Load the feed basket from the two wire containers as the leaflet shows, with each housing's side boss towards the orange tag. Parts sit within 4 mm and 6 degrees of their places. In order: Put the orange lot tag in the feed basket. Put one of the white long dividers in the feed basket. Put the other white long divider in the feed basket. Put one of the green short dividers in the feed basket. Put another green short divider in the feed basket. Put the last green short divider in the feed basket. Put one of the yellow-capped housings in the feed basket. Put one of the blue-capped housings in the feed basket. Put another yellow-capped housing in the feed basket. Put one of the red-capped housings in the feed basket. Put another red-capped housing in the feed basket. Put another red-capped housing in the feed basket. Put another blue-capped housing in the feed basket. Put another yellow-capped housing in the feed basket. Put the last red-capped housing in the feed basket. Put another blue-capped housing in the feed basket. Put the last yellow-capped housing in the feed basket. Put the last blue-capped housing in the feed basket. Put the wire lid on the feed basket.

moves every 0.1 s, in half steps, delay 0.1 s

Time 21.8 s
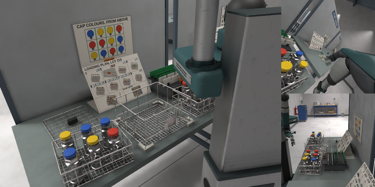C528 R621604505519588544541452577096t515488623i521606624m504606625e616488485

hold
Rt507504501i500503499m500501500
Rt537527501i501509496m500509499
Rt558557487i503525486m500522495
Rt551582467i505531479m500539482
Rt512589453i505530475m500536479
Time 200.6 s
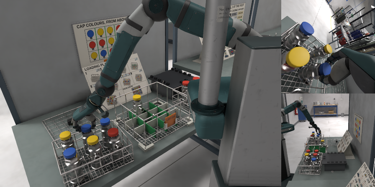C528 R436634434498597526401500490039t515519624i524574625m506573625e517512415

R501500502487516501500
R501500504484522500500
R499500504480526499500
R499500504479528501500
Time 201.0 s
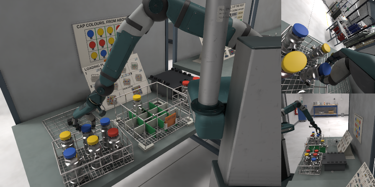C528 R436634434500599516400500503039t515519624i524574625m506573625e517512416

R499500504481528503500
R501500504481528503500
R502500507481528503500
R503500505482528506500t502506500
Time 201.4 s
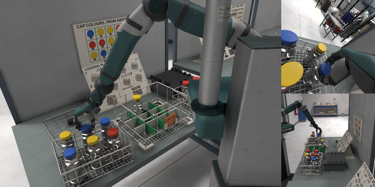C528 R436634434500600499404500526039t515519624i524574625m506573625e517512417

R503502505482526506500
R501502504484522504500t502506499
R501502502491514504500i500497500m500498500
R502500500495506503500t502507499i500496500m500498500
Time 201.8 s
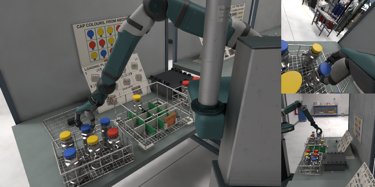C528 R436634434495599489409500542039t515519624i524574625m506572625e517512418

hold
Rt501506499
R500500500500500500500
hold
Rt502506499i499497499
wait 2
R500500500498504501500
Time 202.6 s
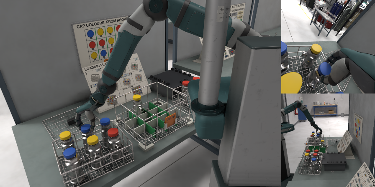C528 R436634434494599488409500542039t515519624i524574625m506573625e517512418

R500500502496506501500
R501500502495508503500
R501500502493510504500
R502500500495508503500
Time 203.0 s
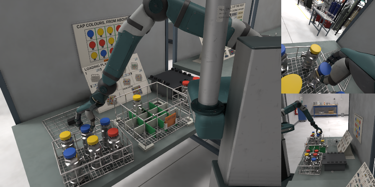C528 R436634435492599485412500547039t516519624i524574625m506572625e518512418

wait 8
Rt500510499i500494500m500496499
Rt501515497i499491499m500493498
Rt501516497
Rt501516497i499490498m500493498
R500498500t501516497
R500492500
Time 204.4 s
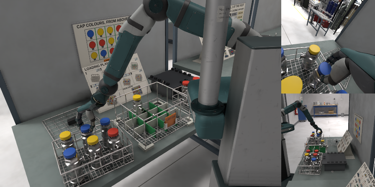C528 R436634435491598484413500549038t515520624i524574626m506572625e518512418

R500478500
R500460500t502518497m500493498
R502440500t502520496i498489498m500491498
R502424500t502522495i498488498m500490497
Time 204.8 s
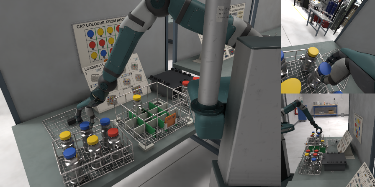C528 R436629435491598484413500549037t515520624i525573626m506572625e519509418

R500410500t502523494i498487497
R500406498
R500402498
R502402500
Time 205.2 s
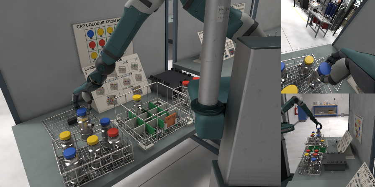C528 R436610435491598484413500549037t515520624i524573626m507571625e526497416

R506408508500502500500
R514418518500504500500
R532442539500508498500
R547466561500512498500
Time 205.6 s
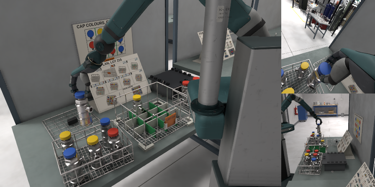C528 R440590439490598485415500552037t515520624i524573626m507571625e538485415

R558486574500514498500
R564494584502516499500
R565498586502516499500
R565498586502518499500
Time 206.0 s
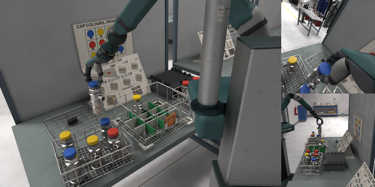C528 R453589456489599487421500561037t515520624i524573626m507571625e545481420

R567496589502518499500
R568498589500518498500
R567498587500518498500
R566498584502518499500
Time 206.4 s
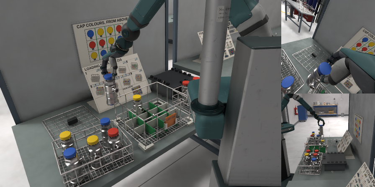C528 R467589475489599489431500572037t515520624i524573626m507571625e551480425

R558496574502514499500
R545496559500512498500t504523494
R528498538500508498500
R514498518
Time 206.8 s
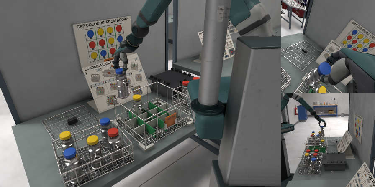C528 R476589487489599490437500578037t516520624i524573626m507571625e554479429

R506498508
R503496503
hold
hold
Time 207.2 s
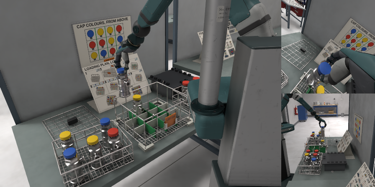C528 R477589488489599491438500578037t516520624i524573626m507571625e555479429

hold
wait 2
R500508498500502502500t501522494m499490497
R500520498
R500542498498502501500
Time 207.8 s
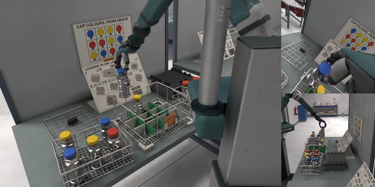C528 R477591488488599491438500579037t516520624i524573626m506571625e554480430

R500564498
R500582500
R500586500
R502588500
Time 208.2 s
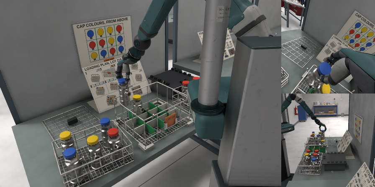C528 R477608488488599490439501579037t515520624i524573626m506571625e546488436

R502586499
R500580498
R500570500
R502556500
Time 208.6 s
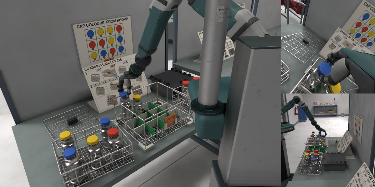C528 R477625488488599490439501579037t515520624i524573626m506571625e540497441

R502540500
R502526499
R500516500
R500510500
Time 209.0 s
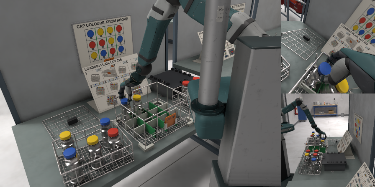C528 R477634488488599490439500579037t516520624i524573625m506570625e536505445

hold
R498502501
hold
hold
R500498502500500500500
